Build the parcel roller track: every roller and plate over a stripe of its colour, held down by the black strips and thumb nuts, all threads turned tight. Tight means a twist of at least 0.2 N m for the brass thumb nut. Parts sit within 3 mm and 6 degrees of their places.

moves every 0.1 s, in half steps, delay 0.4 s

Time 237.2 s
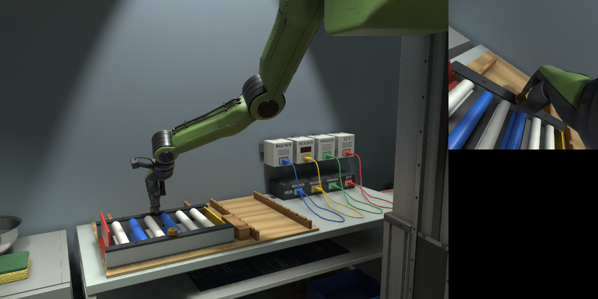C509 R445580517500600500461500592010t516530625i515565625m507545570r490541562e522500485

Rt484506500i514494500
Rt489508500i510492500
Rt497509500i503492499
Rt505510499i497490498
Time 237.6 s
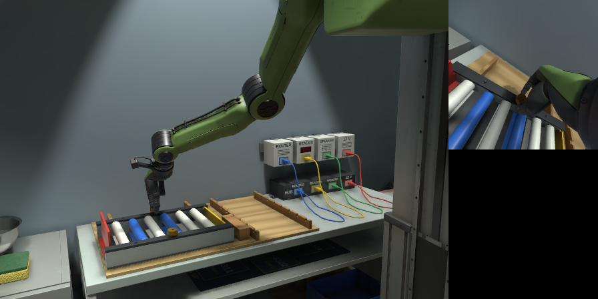C509 R445580517500600500461500592015t513527624i518569626m507545570r490541562e522500485

Rt508511498i494490497
Rt509506499i495492498
Ri495493498
Rt510505499i495493497
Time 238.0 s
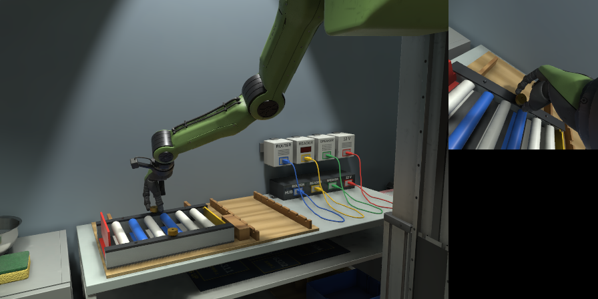C509 R445580517500600500461500592002t500535625i530561625m507545570r490541562e522500485

Rt510506498i494493497
Rt511506498i494493497
Rt510508497i493492497
Rt510509497i494491497
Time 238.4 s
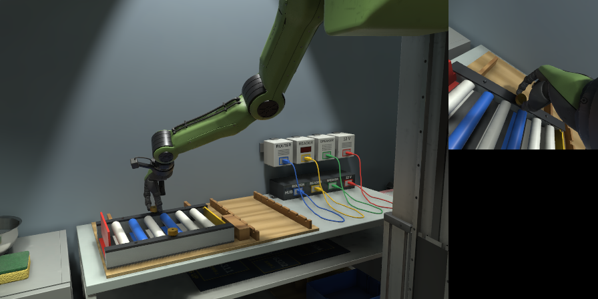C509 R445580517500600500461500592003t504535624i527561626m507545570r490541562e522500485

Rt509510497i495491497
Rt508511497
Rt503500500i498501500
Rt502497499i499504500
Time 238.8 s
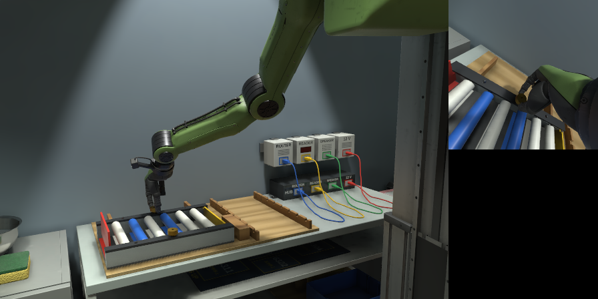C509 R445580517500600500461500592008t510531625i520564626m507545570r490541562e522500485

Rt501496499i499505500
Rt496497500i503503500
Rt489500500i510500500
Rt485505500i515495500
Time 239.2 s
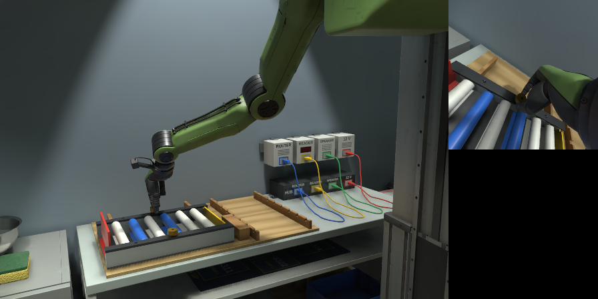C509 R445580517500600500461500592012t516529625i515567626m507545570r490541562e522500485

Rt486508500i513493500
Rt494508500i506492500
Rt502510500i498491499
Rt508511499i494489498
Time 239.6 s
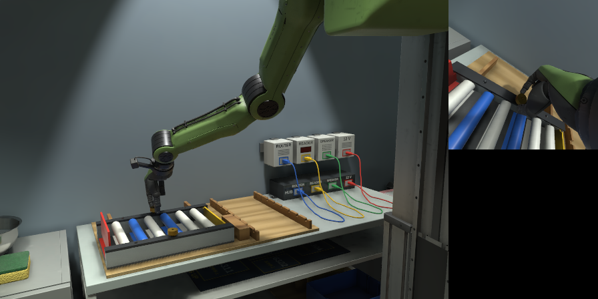C509 R445580517500600500461500592015t509527624i521569626m507545570r490541562e522500485

Rt509507500
Rt509505499i496493498
Rt509505499i495494497
Rt509505498i494494497
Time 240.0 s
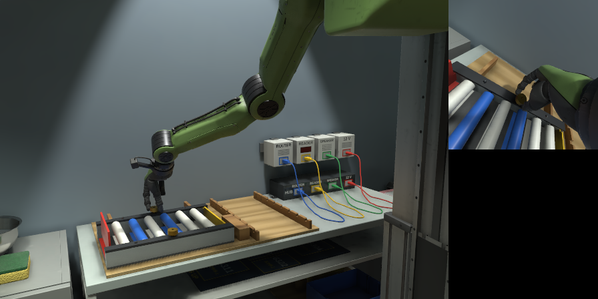C509 R445580517500600500461500592001t501537625i529560625m507545570r490541562e522500485

Rt510506498i493494497
Rt511507497i494493497
Rt511508497i494492497
Rt511509497i495491497
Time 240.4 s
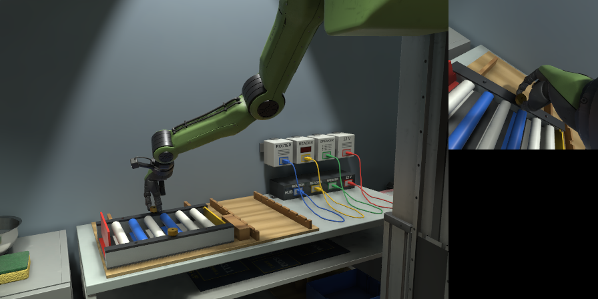C509 R445580517500600500461500592003t504535625i526561626m507545570r490541562e522500485

hold
Rt505501500i498501500
Rt503498500i499503500
Rt502497500i499505500
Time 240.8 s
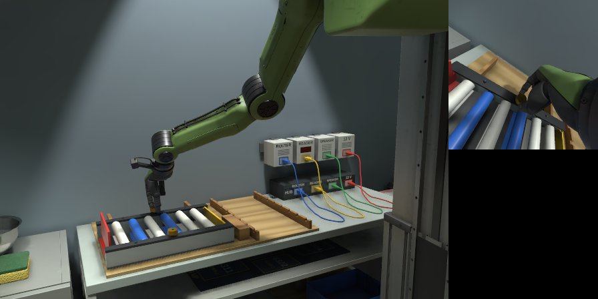C509 R445580517500600500461500592009t511531624i519564626m507545570r490541562e522500485

Rt499497499i501503499
Rt492499500i507501500
Rt486503500i513497500
Rt484507500i514494500
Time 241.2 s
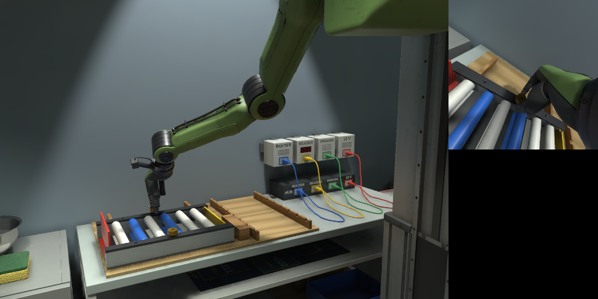C509 R445580517500600500461500592012t517529625i515567626m507545570r490541562e522500485

Rt490508500i508493500
Rt499509499i501492499
Rt507511499i496490498
Rt509510498i495489497
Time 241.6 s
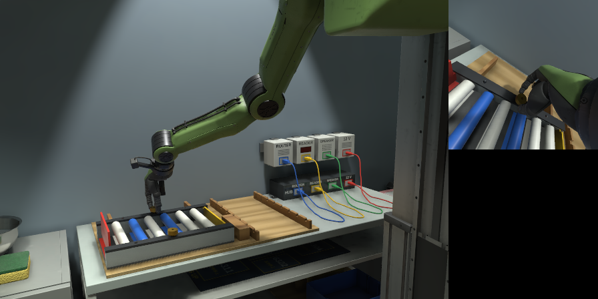C509 R445580517500600500461500592013t506528625i525568626m507545570r490541562e522500485

Rt508506499i495493498
Rt509506499
Rt509505499i494494498
Rt510506498i494494497
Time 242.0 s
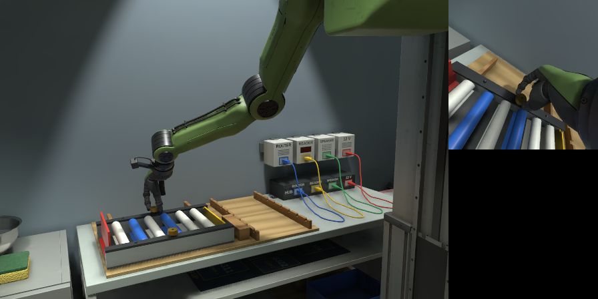C509 R445580517500600500461500592001t502536624i529560625m507545570r490541562e522500485

Rt511506498i493493497
Rt512508497i494493497
Rt511509497i494492497
Rt511510497
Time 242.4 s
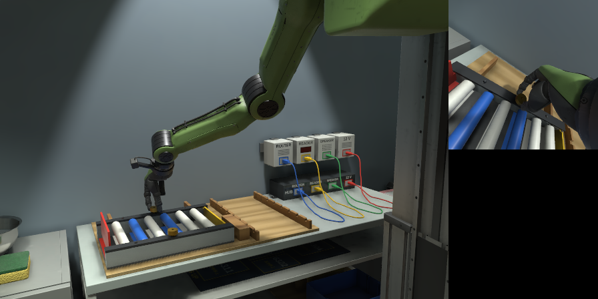C509 R445580517500600500461500592004t504534624i526562626m507545570r490541562e522500485

Ri498490498
Rt504499500i499501500
Rt502496500i499504500
Rt501496500
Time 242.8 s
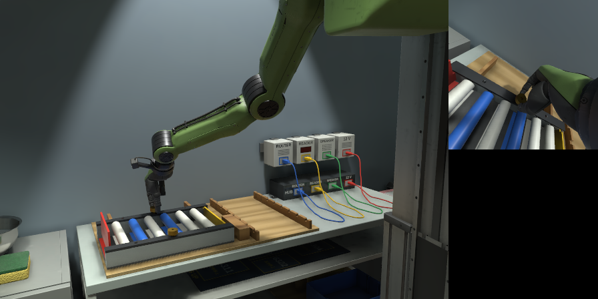C509 R445580517500600500461500592009t512531624i517565625m507545570r490541562e522500485

Rt495498500i504502500
Rt488502500i511499500
Rt485506500i515495500
Rt488508500i512493500
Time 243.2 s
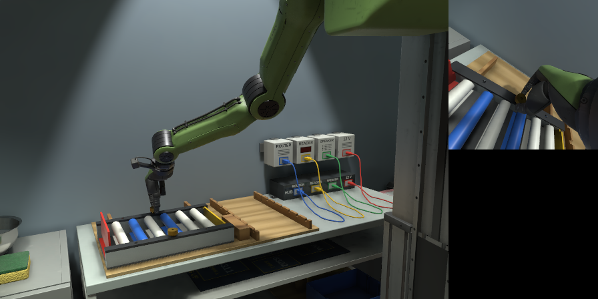C509 R445580517500600500461500592014t516528625i515568625m507545570r490541562e522500485

Rt496509499i505492499
Rt503510499i497491498
Rt508511499i494489498
Rt509506500i494492499
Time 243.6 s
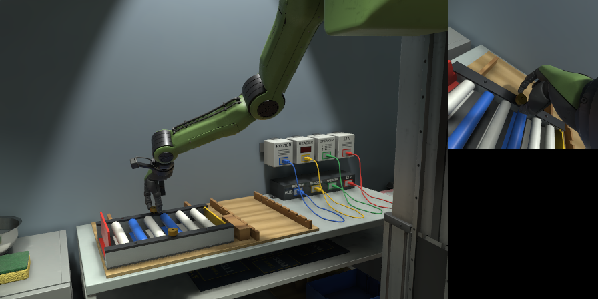C509 R445580517500600500461500592011t503530625i528566626m507545570r490541562e522500485

Ri495493498
Rt510506499i495493497
R500502500t510506498i495493497
Rt511507497i494493497
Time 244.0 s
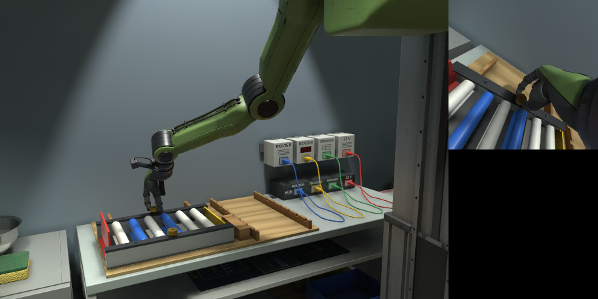C509 R445580517500600500461500592001t502537624i529560625m507545570r490541562e522500485

Rt510508497i493493497
Rt510509497i493492497
Rt510510497i495491497
hold
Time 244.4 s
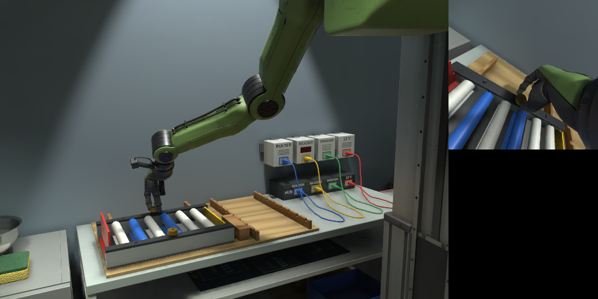C509 R445580517500600500461500592005t506533625i525562626m507545570r490541562e522500485

Rt504500499i498501500
Rt502497499i498504500
Rt502496500i499505500
Rt498497500i502503500
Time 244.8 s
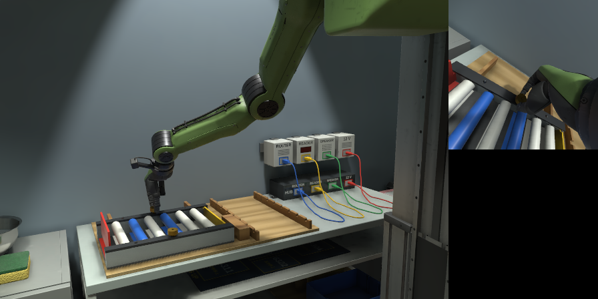C509 R445580517500600500461500592009t514531625i516565625m507545570r490541562e522500485

Rt491500500i509500500
Rt485504500i514496500
Rt485507500i514493500
Rt492508500i507493500
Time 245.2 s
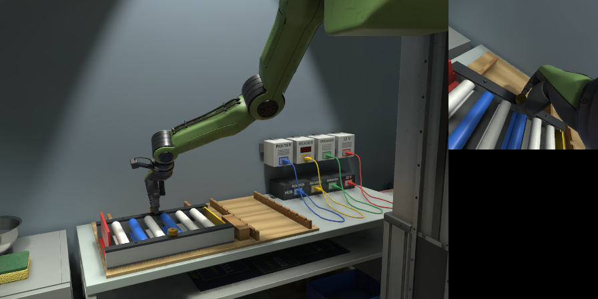C509 R445580517500600500461500592015t517527624i515569626m507545570r490541562e522500485

Rt500510500i499491499
Rt507511499i495490498
Rt508510498i494490497
Rt509506499i496493498
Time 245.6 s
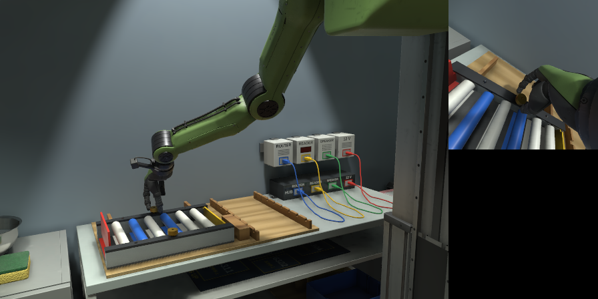C509 R445580517500600500461500592009t501531625i530564626m507545570r490541562e522500485

Rt509505499i495494498
Rt510505499i495494497
Rt510506498i494494497
Rt511507498i494494497
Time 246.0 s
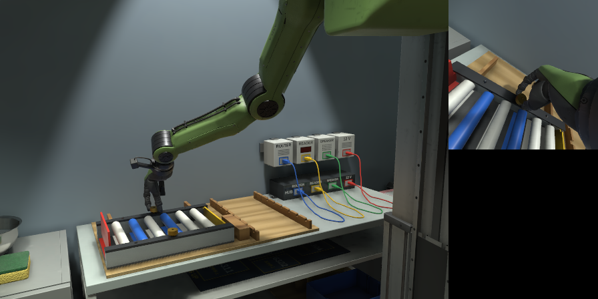C509 R445580517500600500461500592000t502537624i528559626m507545570r490541562e522500485

Rt511508497i493493497
Rt511509497i494492497
Rt510510497
hold
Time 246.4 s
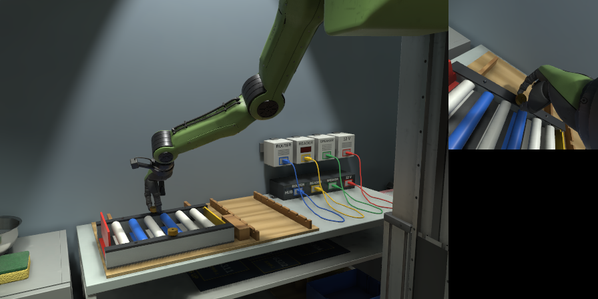C509 R445580517500600500461500592005t506533625i524562626m507545570r490541562e522500485

Rt503499499i498502500
Rt502496499i498505500
Rt500497499i500505500
Rt494498500i506502500
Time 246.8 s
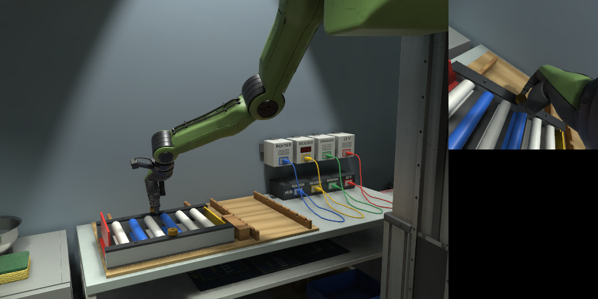C509 R445580517500600500461500592010t515530625i516565625m507545570r490541562e522500485

Rt487502500i512498500
Rt484506500i514494500
Rt489508500i510493500
Rt497509500i503492499
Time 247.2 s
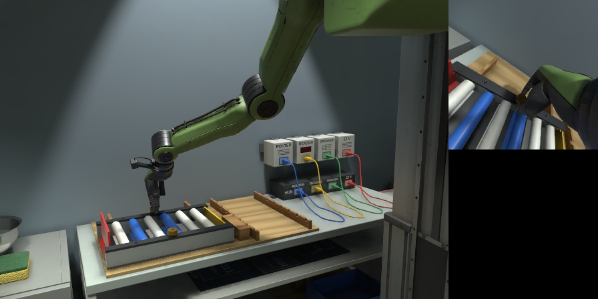C509 R445580517500600500461500592015t516527624i515569625m507545570r490541562e522500485

Rt505510499i497490498
Rt508511499i494489498
Rt509507500i495493499
Rt509506500
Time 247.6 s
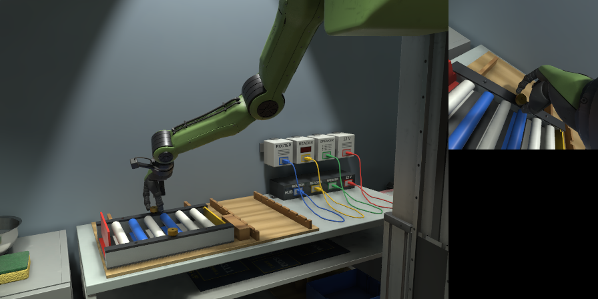C509 R445580517500600500461500592006t500532624i530563625m507545570r490541562e522500485

Rt509506499i495494497
Rt510506498i494494497
Rt511506498i493494497
Rt512507497i494493497
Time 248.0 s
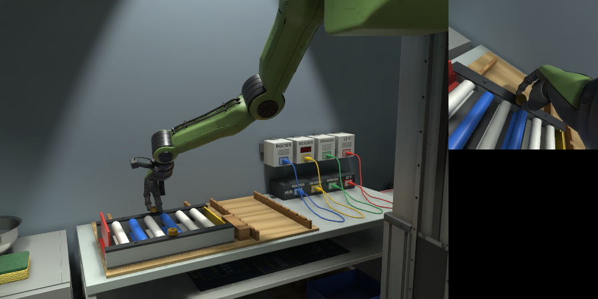C509 R445580517500600500461500592001t502536625i527560626m507545570r490541562e522500485

Rt512509497i494492497
Rt511510497
Rt509511497
Rt504500500i498501500
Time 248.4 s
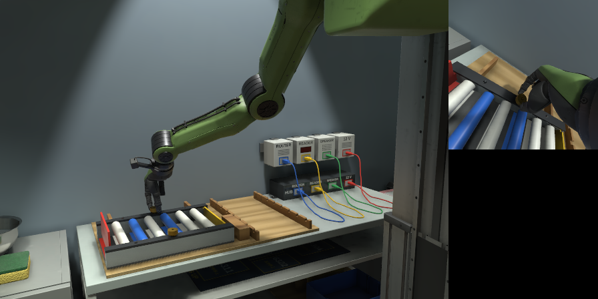C509 R445580517500600500461500592007t507532625i522563626m507545570r490541562e522500485

Rt503497499i499504500
Rt502497500i499504500
Rt497498500i503503500
Rt489501500i509500500
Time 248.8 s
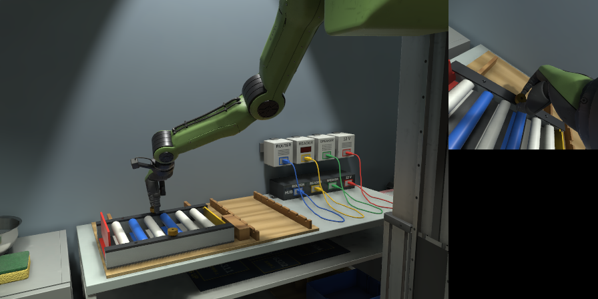C509 R445580517500600500461500592010t515530625i516565625m507545570r490541562e522500485

Rt484505500i514495500
Rt486507500i513493500
Rt494508499i506492499
Rt503510499i499491498
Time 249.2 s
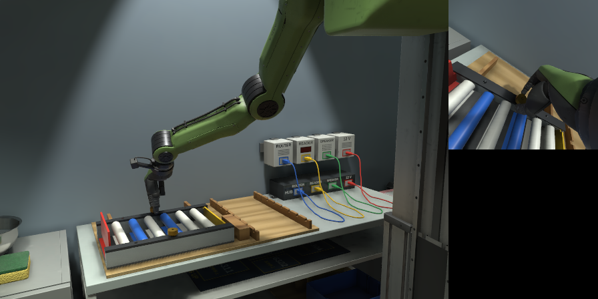C509 R445580517500600500461500592015t515527625i517569626m507545570r490541562e522500485

Rt508511499i494489498
Rt510507500
Ri495493498
Rt510506499i495493497
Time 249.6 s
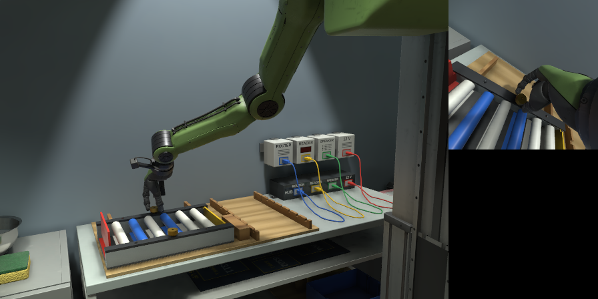C509 R445580517500600500461500592004t500534624i530562625m507545570r490541562e522500485

Rt510506498i495493497
Rt510507498i494493497
Rt511507497i494493497
Rt511509497i493492497
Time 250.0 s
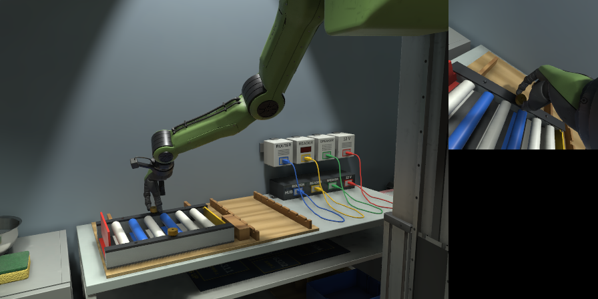C509 R445580517500600500461500592003t503535625i527561626m507545570r490541562e522500485

Rt510510497i494491497
R501500498t508511497
Rt504500499i498500500
Rt502498499i499503500
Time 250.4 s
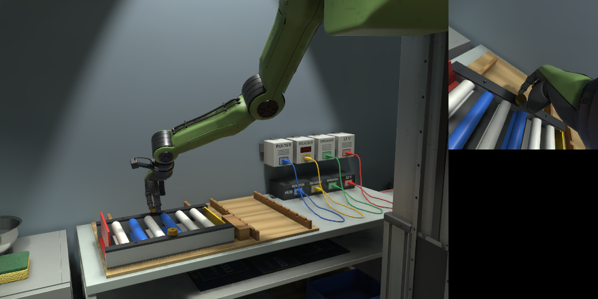C509 R445580517500600500461500592008t509532625i521564626m507545570r490541562e522500485

Rt502496500i499504500
Rt499497500i501503500
Rt492499500i507501500
R500500500t486503500i513497500
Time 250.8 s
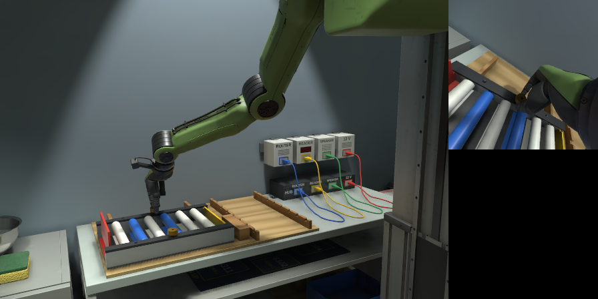C509 R445580517500600500461500592011t516530625i515566626m507545570r490541562e522500485

Rt484507500i514494500
Rt490508500i509493500
Rt499509500i501492499
Rt506510499i495490498
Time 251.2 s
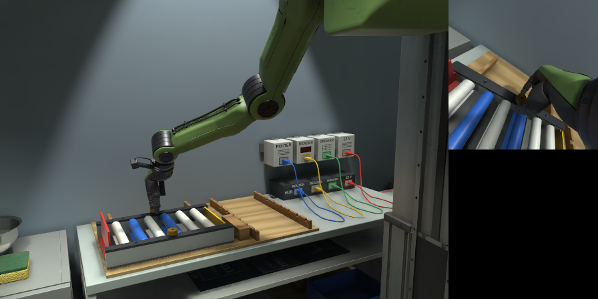C509 R445580517500600500461500592015t512527624i519569626m507545570r490541562e522500485

Rt508510498i494490497
Rt508506499i495493498
Rt509505500
Rt509505499i495494497
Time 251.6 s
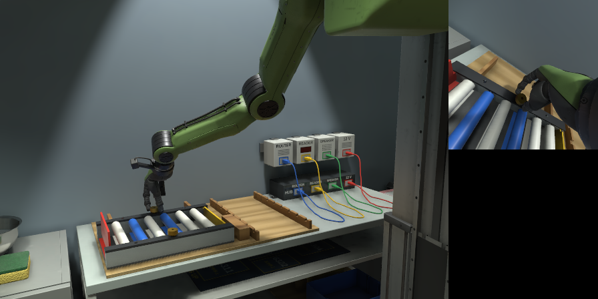C509 R445580517500600500461500592002t501536625i530561625m507545570r490541562e522500485

Rt510505498i494494497
Rt511506498i494493497
Rt511507497i494492497
Rt511509497i495491497
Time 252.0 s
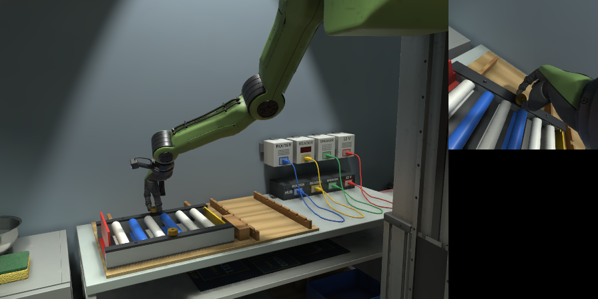C509 R445580517500600500461500592003t504535625i526561626m507545570r490541562e522500485

Ri496491498
Rt508511497
Rt504499500i498502500
Rt502496500i498504500
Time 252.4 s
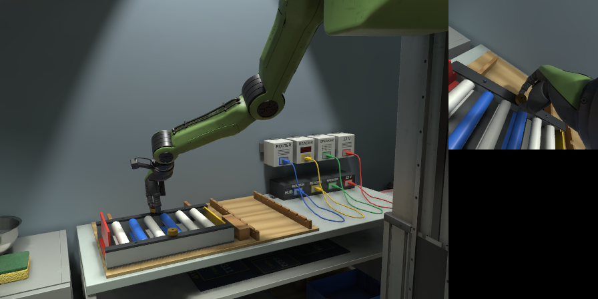C509 R445580517500600500461500592008t510531625i520564626m507545570r490541562e522500485

Ri499504499
Rt494498499i504502499
Rt488501500i511499500
Rt484506499i514495500
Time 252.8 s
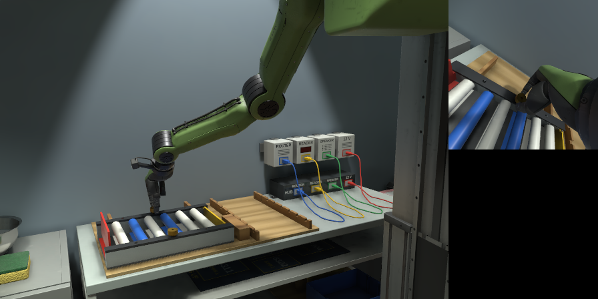C509 R445580517500600500461500592011t516529625i515566626m507545570r490541562e522500485

Rt488508500i512493500
Rt496509499i505492499
Rt504510500i498491499
Rt508510499i494490498
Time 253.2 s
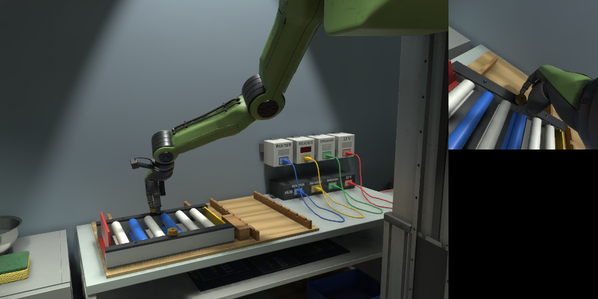C509 R445580517500600500461500592014t508527625i522568625m507545570r490541562e522500485

Rt509506500
Ri495493498
Rt509505499i495493498
Rt510505498i494493497
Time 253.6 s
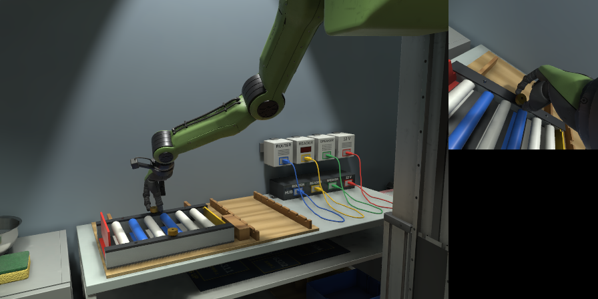C509 R445580517500600500461500592001t502537624i530560625m507545570r490541562e522500485

Rt511506498i494493497
Rt512507498i494493497
Rt512508497i494492497
Rt511510497i494491497
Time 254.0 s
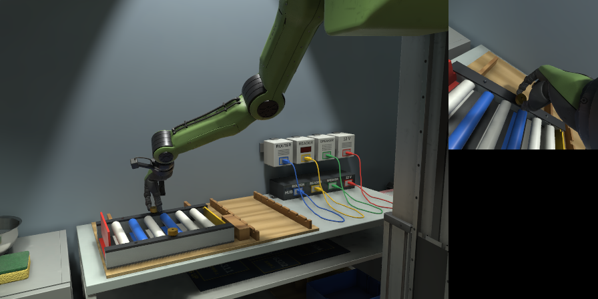C509 R445580517500600500461500592003t504535625i526561626m507545570r490541562e522500485

Rt509511497
Rt504500500i497500500
Rt503497500i499503500
Rt502496500i499504500
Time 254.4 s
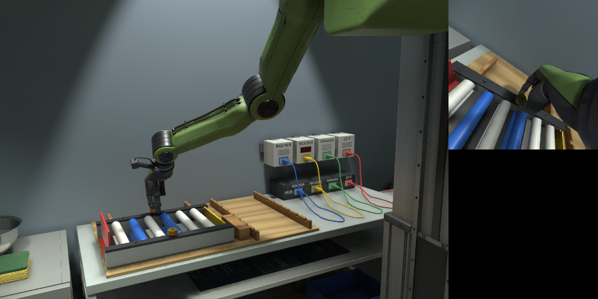C509 R445580517500600500461500592009t511531625i519565626m507545570r490541562e522500485

Rt498497499i502503499
Rt491500500i509500500
Rt485504500i514496500
Rt485507500i514493500
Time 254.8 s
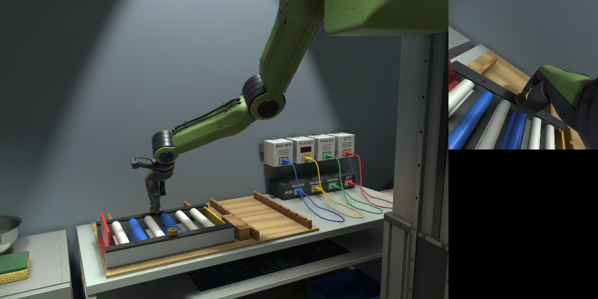C509 R445580517500600500461500592013t516528625i515567626m507545570r490541562e522500485

R500500500t492509499i507493499
Rt501510499i500492499
Rt507511499i495490498
Rt508510499i494490498
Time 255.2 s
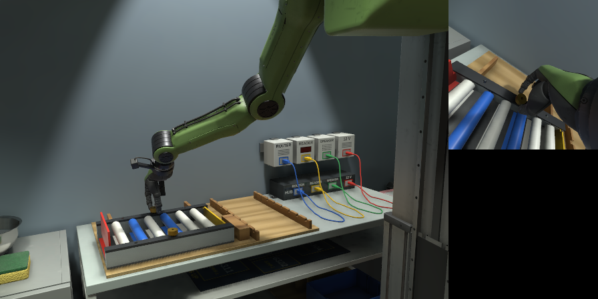C509 R445580517500600500461500592013t505528625i526567626m507545570r490541562e522500485

Rt509506500i495492498
Ri495493497
Rt510505499i494493497
Rt511506498i494493497
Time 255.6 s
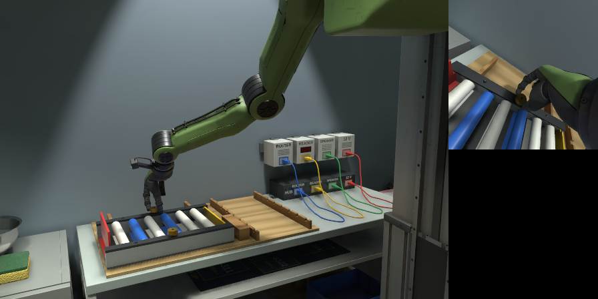C509 R445580517500600500461500592001t501537624i529560625m507545570r490541562e522500485

Rt511507497i493492497
Rt511508497i494492497
Rt510509497i494491497
Rt509510497
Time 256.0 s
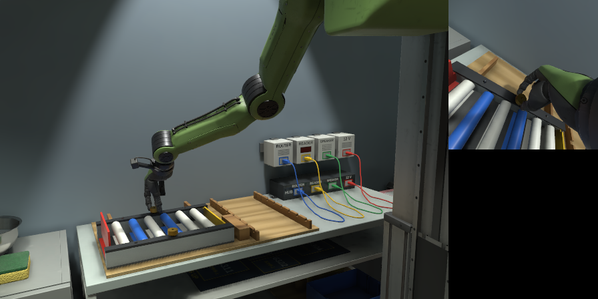C509 R445580517500600500461500592005t505534625i525563626m507545570r490541562e522500485

hold
Rt503499499i499502500
Rt501496499i499505500
Rt499496500i500505500
